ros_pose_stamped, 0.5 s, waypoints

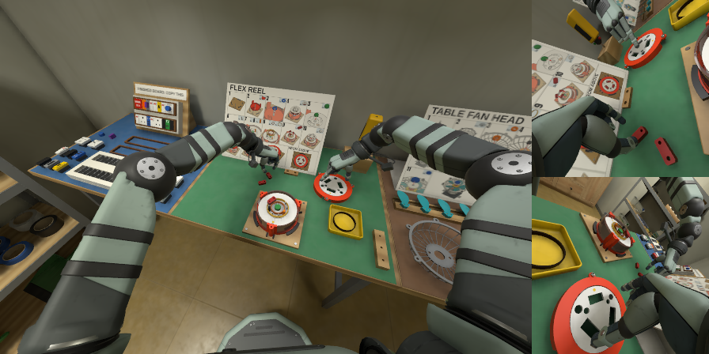R 554 -277 55, 0 1 -100, 2 100 1, 55, tips 13 -7 104, 12 86 105, 5 37 62, -8 34 55. L 631 -49 44, 1 0 -100, -42 91 -1, 15, tips 13 -20 104, 13 -59 105, 5 -36 62, -8 -34 55. Base. Camera 136 -6 520, 69 -4 -72, -6 -100 0
right_pose: {position: {x: 0.5543, y: -0.2770, z: 0.0547}, orientation: {x: 0.012, y: 1.000, z: 0.005, w: 0.002}}
right_gripper: {position: 0.0555}
right_thumb: {thumb_x: 0.0125, thumb_y: -0.0069, thumb_z: 0.1041}
right_index: {index_x: 0.0124, index_y: 0.0856, index_z: 0.1049}
right_middle: {middle_x: 0.0052, middle_y: 0.0368, middle_z: 0.0619}
right_ring: {ring_x: -0.0085, ring_y: 0.0338, ring_z: 0.0553}
left_pose: {position: {x: 0.6309, y: -0.0490, z: 0.0436}, orientation: {x: -0.213, y: 0.977, z: -0.003, w: 0.003}}
left_gripper: {position: 0.0151}
left_thumb: {thumb_x: 0.0128, thumb_y: -0.0197, thumb_z: 0.1043}
left_index: {index_x: 0.0128, index_y: -0.0586, index_z: 0.1053}
left_middle: {middle_x: 0.0053, middle_y: -0.0363, middle_z: 0.0622}
left_ring: {ring_x: -0.0083, ring_y: -0.0338, ring_z: 0.0551}
base: {forward: 0.0000, left: 0.0000, turn_left: 0.000}

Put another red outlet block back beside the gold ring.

right_pose: {position: {x: 0.5544, y: -0.2771, z: 0.0546}, orientation: {x: 0.012, y: 1.000, z: 0.005, w: 0.002}}
right_index: {index_x: 0.0125, index_y: 0.0848, index_z: 0.1051}
right_middle: {middle_x: 0.0052, middle_y: 0.0371, middle_z: 0.0620}
right_ring: {ring_x: -0.0085, ring_y: 0.0338, ring_z: 0.0554}
left_pose: {position: {x: 0.6291, y: -0.0480, z: 0.0350}, orientation: {x: -0.206, y: 0.978, z: -0.002, w: 0.002}}
left_thumb: {thumb_x: 0.0127, thumb_y: -0.0197, thumb_z: 0.1042}
left_index: {index_x: 0.0127, index_y: -0.0584, index_z: 0.1052}
left_middle: {middle_x: 0.0044, middle_y: -0.0364, middle_z: 0.0624}
left_ring: {ring_x: -0.0083, ring_y: -0.0338, ring_z: 0.0550}
base: {forward: 0.0000, left: 0.0001, turn_left: 0.000}
